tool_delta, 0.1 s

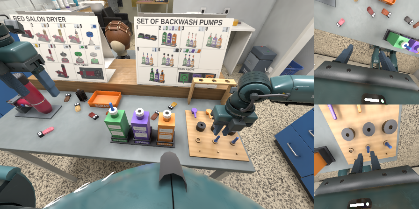R 235 389 234, 0 100 0, 100 0 -7, 22. L -323 209 251, 0 100 1, 100 0 -3, 76. Base. Head 5 46. Camera 465, 0 72 70, 100 0 0

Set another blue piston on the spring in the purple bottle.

R501506505500500500500 L500500500 B500500500
